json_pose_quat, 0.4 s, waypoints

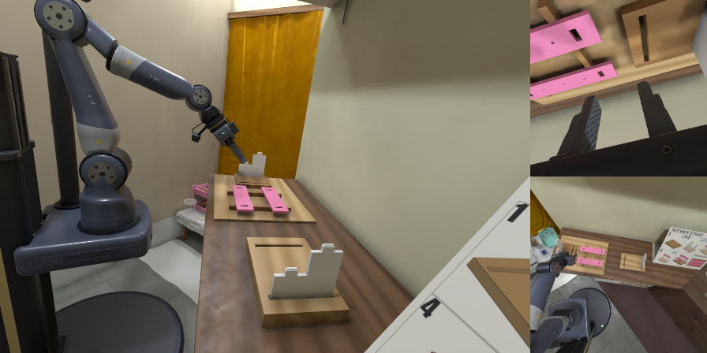R 440 -76 122, 63 -19 -75, 28 96 -1, 40. Base. Camera 119 -808 301, 47 83 -28, 88 -46 13
{"arm": {"position": [0.440, -0.076, 0.122], "rotation": [0.348, 0.132, 0.927, -0.053], "gripper": 0.040}, "base": [0.000, 0.000, 0.000]}

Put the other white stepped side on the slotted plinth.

{"arm": {"position": [0.481, 0.043, 0.120], "rotation": [0.373, 0.132, 0.917, -0.054]}}
